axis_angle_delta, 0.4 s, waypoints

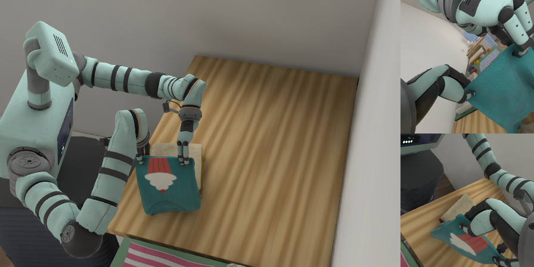R 419 -159 228, -1 -23 -97, 3 97 -23, 4, tips 15 33 103, 17 50 105, 3 49 105. L 541 -163 228, -1 -40 -92, 3 92 -40, 2, tips 14 -33 104, 18 -47 106, 5 -48 106. Base. Camera 701 -998 1211, -9 69 -72, 100 6 -7

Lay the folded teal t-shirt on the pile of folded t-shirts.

right position: 0.0 3.4 -1.1; rotation: -1.00 0.04 0.01 7.4; gripper: 0.0; thumb: 0.3 3.0 -1.7; index: 0.0 -2.2 -1.1; middle: 0.1 -1.1 -0.6
left position: 0.0 3.4 -1.1; rotation: -0.99 0.02 -0.13 3.4; gripper: 0.0; thumb: 0.4 -3.0 -1.7; index: -0.2 2.3 -1.2; middle: 0.0 1.3 -0.7
base: 0.0 -0.1 0.0
